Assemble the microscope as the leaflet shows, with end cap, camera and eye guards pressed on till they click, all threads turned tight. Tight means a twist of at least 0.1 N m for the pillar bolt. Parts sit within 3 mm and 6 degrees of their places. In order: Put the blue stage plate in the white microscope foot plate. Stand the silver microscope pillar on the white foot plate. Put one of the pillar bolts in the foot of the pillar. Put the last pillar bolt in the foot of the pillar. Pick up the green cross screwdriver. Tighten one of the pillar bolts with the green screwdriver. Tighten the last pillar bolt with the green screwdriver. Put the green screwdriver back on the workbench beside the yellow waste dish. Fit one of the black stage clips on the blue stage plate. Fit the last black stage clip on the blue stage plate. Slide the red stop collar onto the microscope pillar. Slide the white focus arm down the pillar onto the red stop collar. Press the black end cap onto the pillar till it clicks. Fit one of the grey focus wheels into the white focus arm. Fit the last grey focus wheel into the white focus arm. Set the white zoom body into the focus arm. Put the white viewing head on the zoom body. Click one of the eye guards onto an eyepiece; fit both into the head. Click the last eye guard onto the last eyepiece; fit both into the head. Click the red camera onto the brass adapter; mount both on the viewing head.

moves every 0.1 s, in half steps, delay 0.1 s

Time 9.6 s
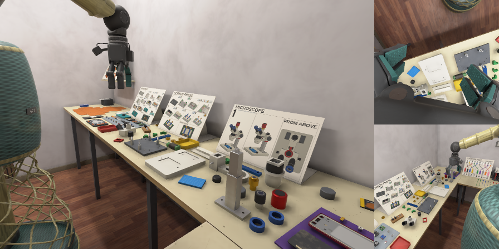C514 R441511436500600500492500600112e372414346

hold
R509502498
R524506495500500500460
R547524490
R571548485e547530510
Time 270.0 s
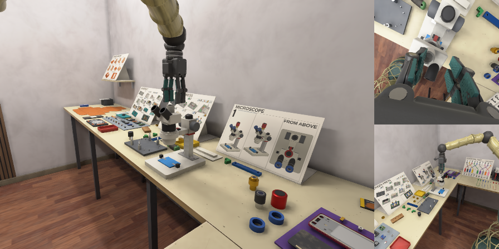C514 R491521443500600501577500436053e469443326

R589514412500558500500e504510438
R580532413498564501500e504514442
R577548413497568500500e507518445
R577560416499570498500e507520452
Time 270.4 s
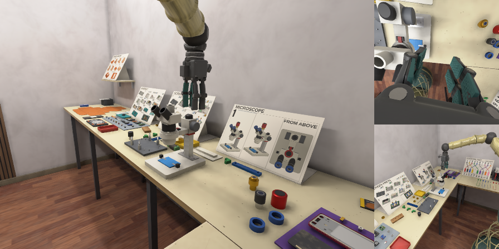C514 R510524424499600501544501410053e470446312

R573568421499572498500e507524460
R572572426500574500500
R573574431500574500500
R573574431499572498500
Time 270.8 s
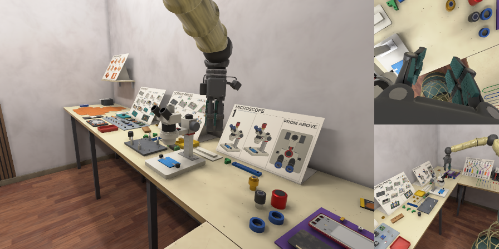C514 R526539407500600501491501400053e472452303

R573576431499572498500e512528489
R574576432499570498500e514534489
R573578431500568500500
R573580431500564500500
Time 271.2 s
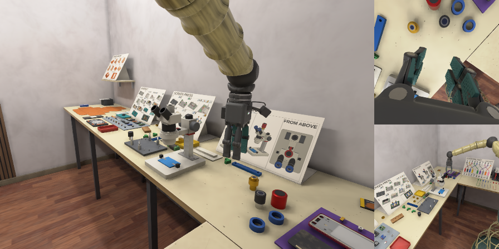C514 R542555391500600500441500419053e475458300

R571578435499556498500
R572578436499550498500e518544507
R568576440499540498500e519552506
R554566452499522498500
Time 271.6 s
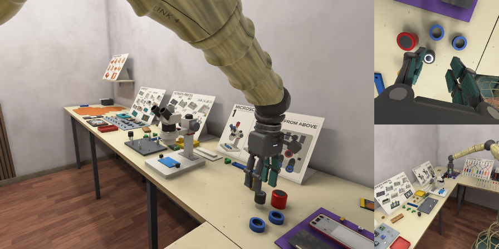C514 R558573376499600500412499452053e478466300

R535550469500508497500
R516526488
R503508498
hold
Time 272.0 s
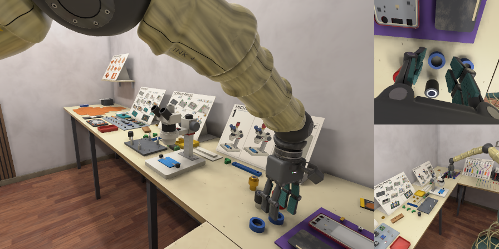C514 R567585368499600500407499462053e481474301

hold
hold
hold
hold
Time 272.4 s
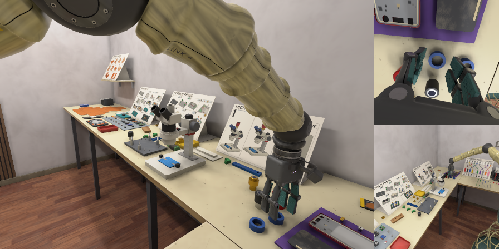C514 R566584369500600500408500462053e481474302

hold
R495512504
R494526502501498502500
R496532501
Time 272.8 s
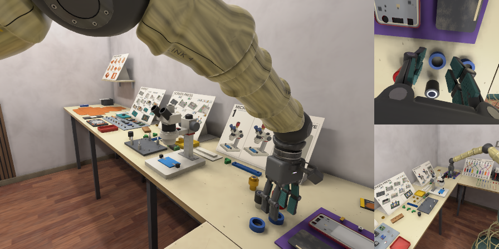C514 R566585369500600500408500462053e481475302

R497526500500500500500
R498512501
hold
R498498501
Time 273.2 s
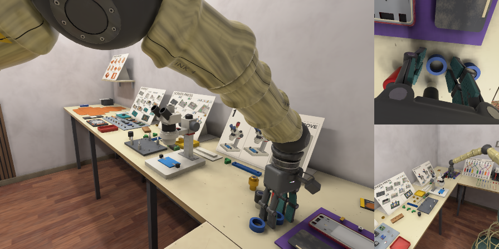C514 R566591369500600500408500461053e482477303

hold
R497500500500500500472
R498498501
hold
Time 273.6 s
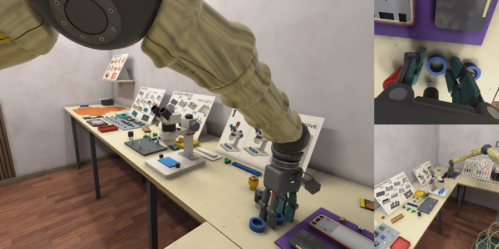C514 R566591369500600500408500461046e482477303

hold
hold
hold
R497476500
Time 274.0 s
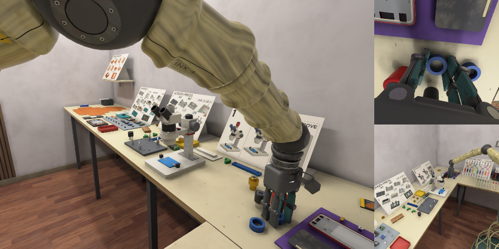C514 R566591369500600500408500461036e482477303

R497452500
R498436501
R497436502e492478486
R483450507
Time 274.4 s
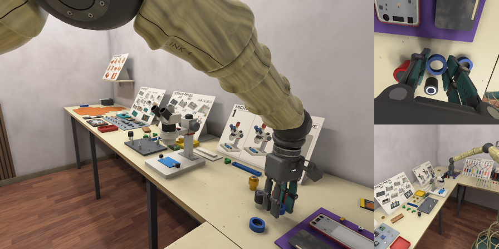C514 R566581369500600501408500461036e481473301

R461466511
R429468525
R402466533
R386468537e475454473
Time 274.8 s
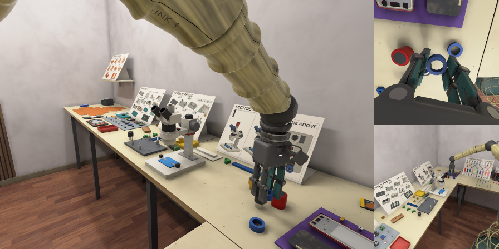C514 R555574373500600500408500461036e478466297

R380470539e477458475
R380474539500496503500e477460482
R381478538500494503500e478460491
R380482539500494503500e480462497
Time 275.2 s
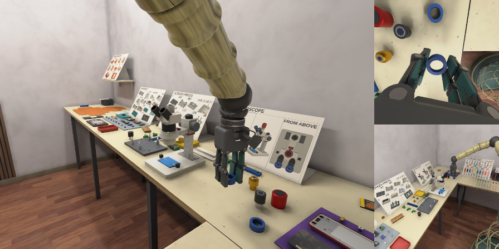C514 R530568381501600500409501460036e472456291

R379482542500494503500e482464503
R379484542500492503500e484466512
R381486544500492503500e484464519
R383488550501492502500e487464530
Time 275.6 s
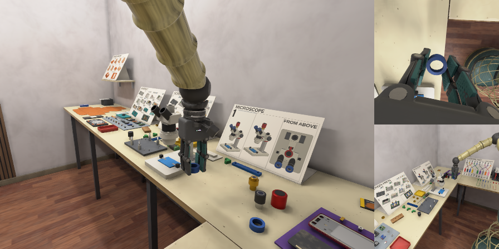C514 R505564390500600500411500455036e468448292

R384492556501492502500e489466543
R386494562500492500500e490466557
R393496567498490501500e491470569
R396496575500490503500e491472579
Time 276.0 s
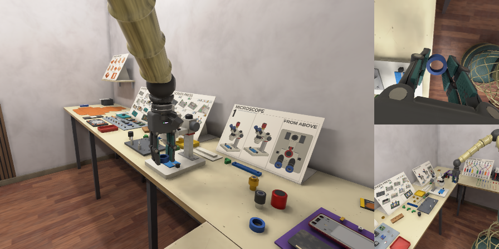C514 R480563402501600500413501450036e465439301

R401498581501490502500e491476589
R408498588501490502500e490480597
R411500595501490502500e487484604
R418502601501490502500e487490610
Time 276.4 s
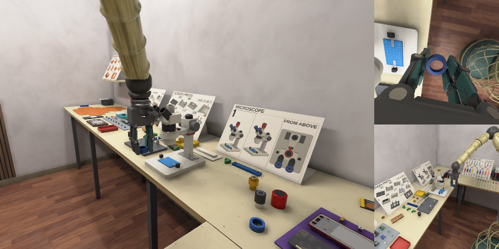C514 R460562420501600499417500444036e462433321

R423504604501490502500e483496612
R427506606501490502500e481504611
R432508610501490502500e479510610
R437508614503490500500e478516608
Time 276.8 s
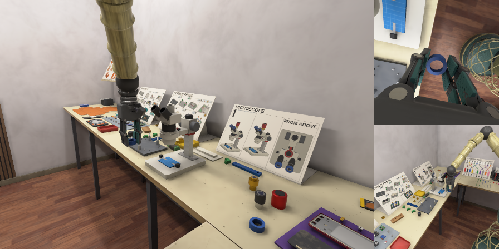C514 R445563442500600499422500438036e459432345

R442508617503490500500e478522608
R446510619503492500500e475528608
R454512619501492502500e473534605
R458514621501490502500e471540601
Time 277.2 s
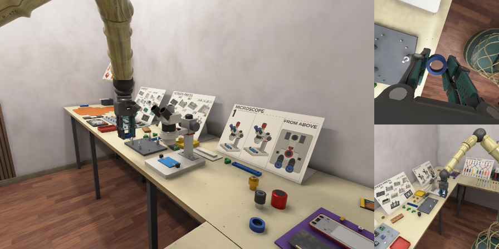C514 R433565467500600499426500433036e454436369

R462512623503490500500e470544597
R466510625503492500500e469548595
R466508625503492500500e465550593
R466506625502492499500e459554593
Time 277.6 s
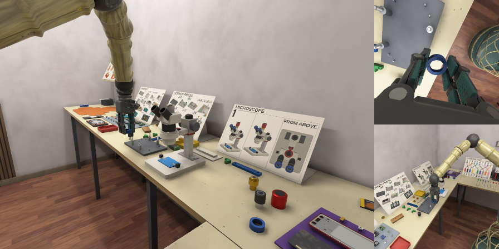C514 R426567493500600499431499428036e448445390

R466506625502492499500
R468506625503494500500
R469508623503494500500
R471510609e449564575
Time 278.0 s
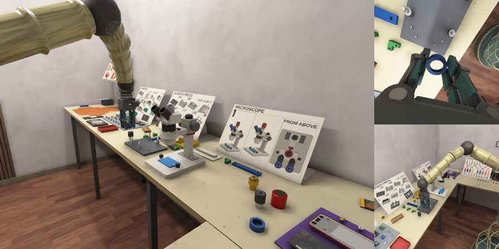C514 R420568519500600499435499424036e438457410

R475516588503496498500e456560562
R486522552e473542537
R495526521e489524518
R499518506
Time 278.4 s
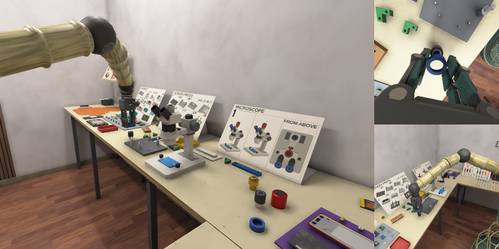C514 R416572534501600500437500423036e429469423

R500508503
R498502501
hold
R502498499
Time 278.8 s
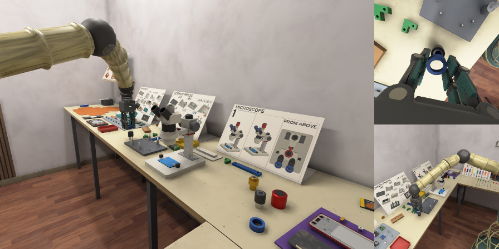C514 R415574535501600500437501423036e429470424

hold
hold
hold
R506508495498500501500
R511514492
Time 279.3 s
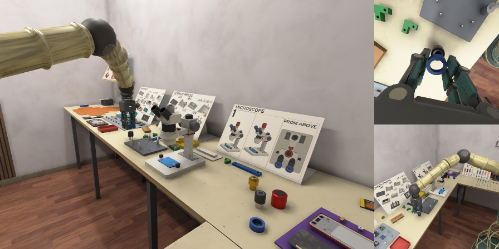C514 R416574534500600500437500423036e429470424

R511514492
R508510494
R503508498499500498500
R500508500
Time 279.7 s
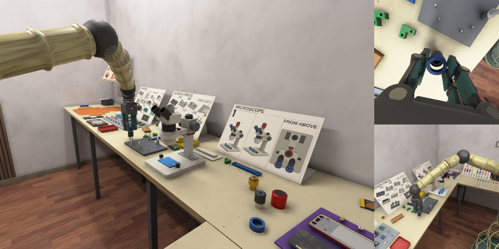C514 R418577533500600500436500423036e430471423

R500512500
R500516500
R499520498
R499520498
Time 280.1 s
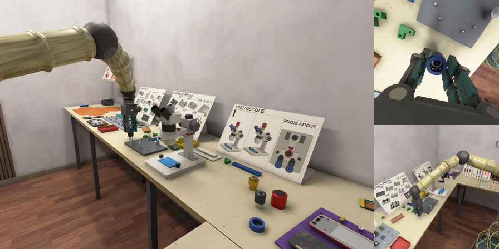C514 R418580533500600499436499423036e430473424

R500518500
R500522500
R500522500
hold
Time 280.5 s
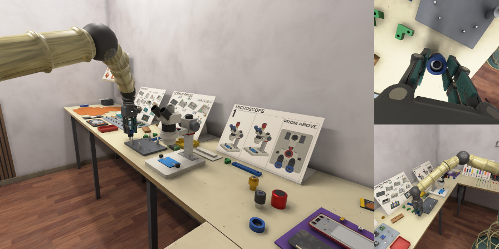C514 R418581533500600499436500423036e430474424

hold
R499494498
R501466494500498500500e506476485
R508444477503496498500e516450468
R514436452505492494500e526430451
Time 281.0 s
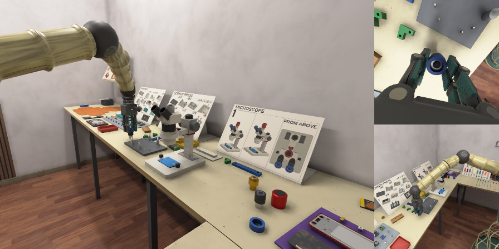C514 R418577532501600500437500422036e430472423

R524434428509488488500e533410431
R529432411510486487500
R532430402511484484500
R532430402511482482500
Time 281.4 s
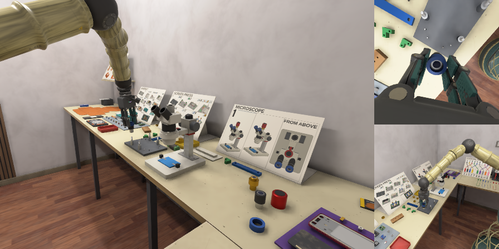C514 R423563516509599508445512417036e436453409

R533434401513482480500e511402397
R538436400512482479500e506408394
R541438397511480477500e496410394
R538438400511480474500e487414395
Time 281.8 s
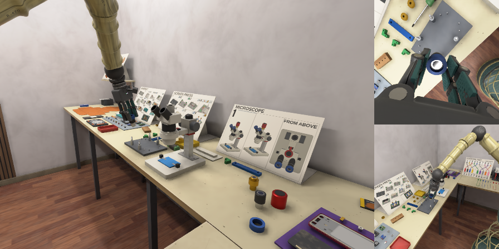C514 R431549494523595520460528413036e438431386

R537438398511480474500
R537438398511482474500
R538438400508482474500e473434390
R541438400508484474500e477444385
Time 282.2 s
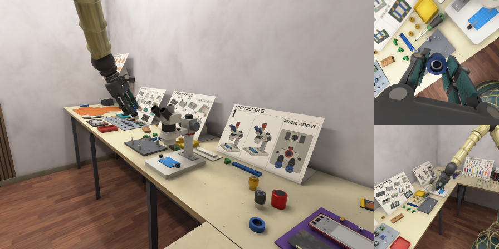C514 R439536472536587533480542411036e434413363

R543440401508484474500e479454381
R543440401507486475500e484464378
R545444399505488476500e490478373
R550450403505490476500e496490371
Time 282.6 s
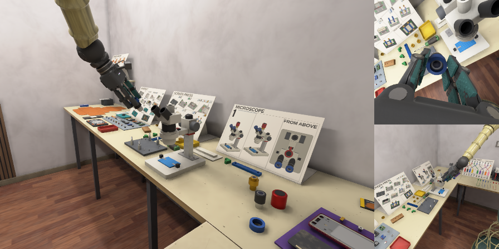C514 R447523450547577542499549413036e429403337

R548462417504492482500e501500390
R544474438502496486500e504504415
R534494472500498493500
R523510501
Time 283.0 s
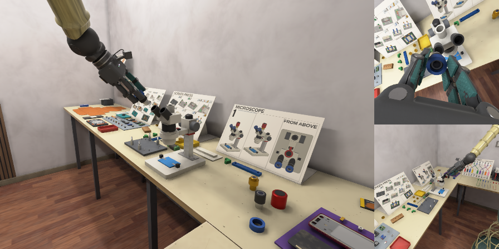C514 R456516434553570548510551414036e429402312

R513510510
R504504505
R499500498502500499500
hold
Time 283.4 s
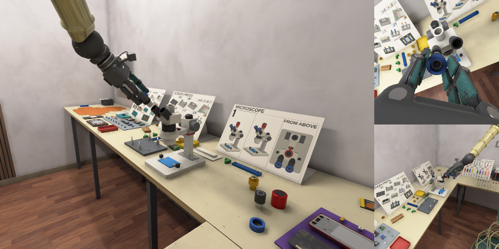C514 R459518435553570547510550414036e431403312

hold
R500500503
hold
R498498501
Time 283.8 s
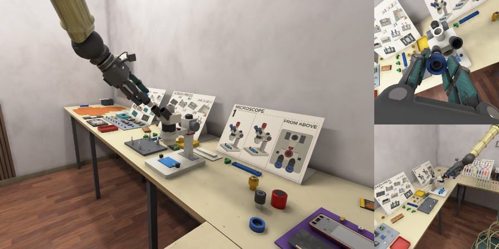C514 R459518435554570548510551414036e432404312

hold
R501500502
R502506506497502500500
R504508509
R504506509
R505506506
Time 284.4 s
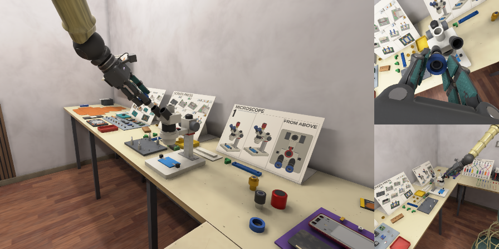C514 R460519436554570546509549414036e431403315

R509510506
R509512508
R505508506
hold
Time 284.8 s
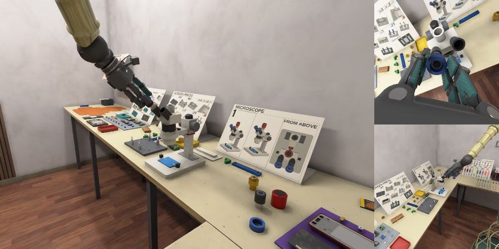C514 R461521437554570546509549414036e433405317

hold
hold
hold
R505506506
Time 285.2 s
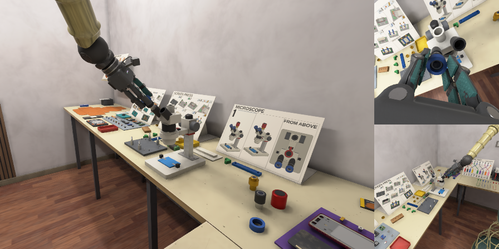C514 R461521437554570546509549414036e434405317

R511514512
R514516512
R509514508
R504506505
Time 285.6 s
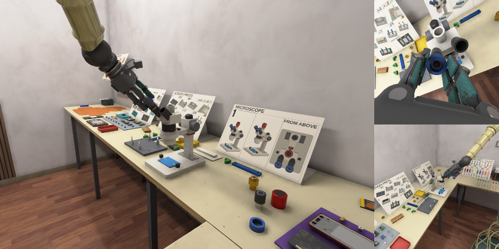C514 R464524439554571546509549414036e436406320

hold
hold
R500500500500500500513
hold
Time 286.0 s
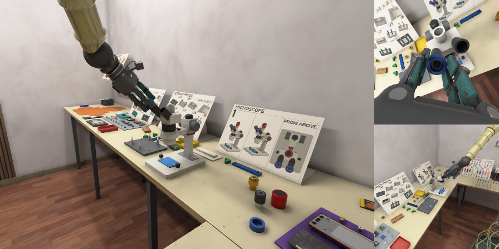C514 R464525440554570546509549414036e436407321

hold
hold
hold
hold
R491486492
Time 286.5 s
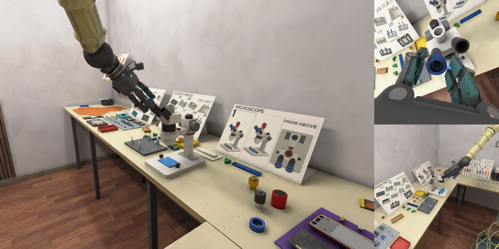C514 R464525440554570546509549414049e436407321

R485476479
R497476462498502501500e487492452
R519488449499504506504e498502437
R550498426500508513500e501510414
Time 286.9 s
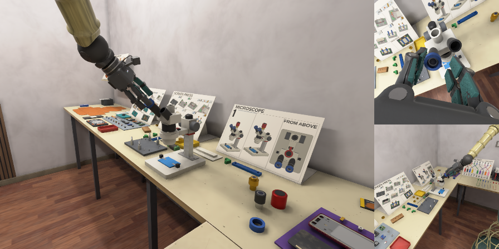C514 R463520434554571545508549413050e434405315

R567502406497510517500e498514400
R572508399497514522500e499520401
R579516402495518526500e507530412
R586534414493520528500e524540432
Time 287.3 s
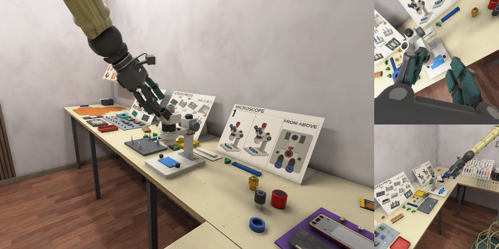C514 R477522414547578541494549413053e434408295

R591552425493522528500e543552453
R594566435491526529500e555558474
R593572444490526530500e562562489
R591576448489526528500e562564499
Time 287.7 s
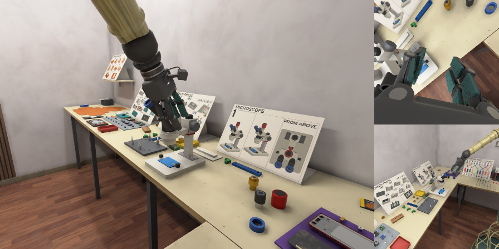C514 R496533398534589530469541414053e442420283

R591576448489528526500e559562506
R592574447489528526500e555560514
R591574448488528524500e553558521
R590576446487526522500e552558526
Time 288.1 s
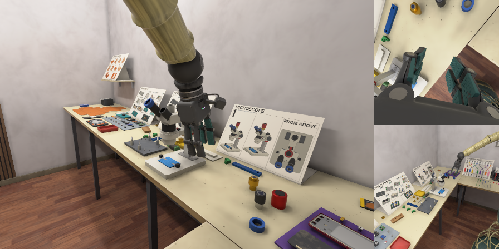C514 R516550386519597517446525420054e455434282

R587576446485526521500e548556531
R583578444486524518500e545558531
R583580441486522515500
R582578439490518513500
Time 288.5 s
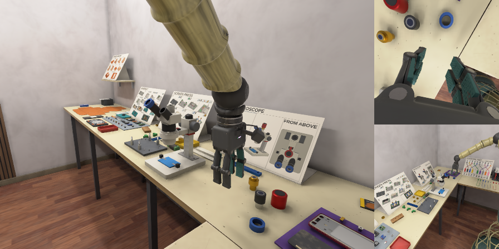C514 R535567374506600505429507430054e466447288

R576574444492514509500
R558564454495508504500
R539550471
R518526487
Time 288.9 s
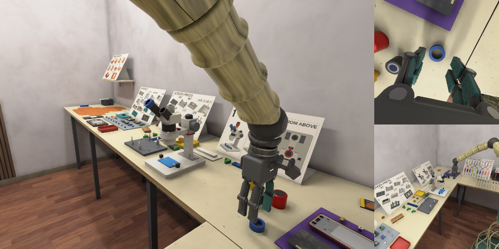C514 R549582362499600500423499436054e474459293

R505508496
hold
hold
R497512502e503506500
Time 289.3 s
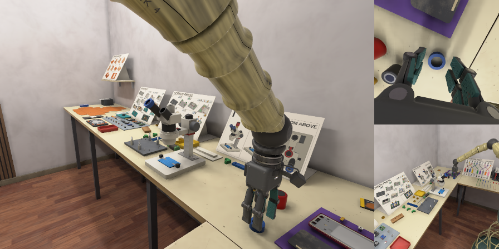C514 R551585361500600500423500436054e475462294

R494526502e506514501
R496530501
R498522501
R498512501
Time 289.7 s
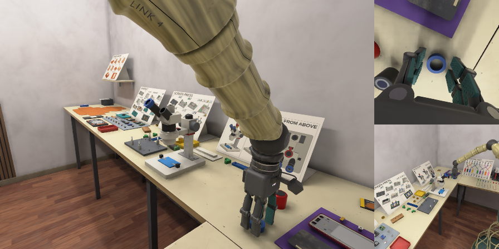C514 R550590361500600500423500436054e476464294

hold
R498498501
hold
R498498501500500500472
hold
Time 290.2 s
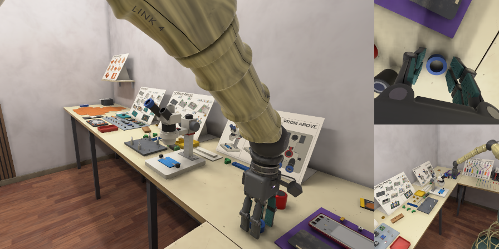C514 R550591361500600500423500436054e477465295

hold
hold
hold
hold
R500478500
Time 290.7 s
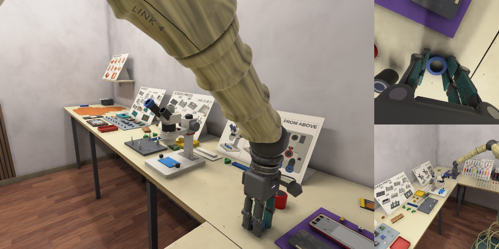C514 R550591362500600500423500436036e477465295

R502456503500496500500
R508438514499478498500
R517432527499460498500
R524432539500446500500
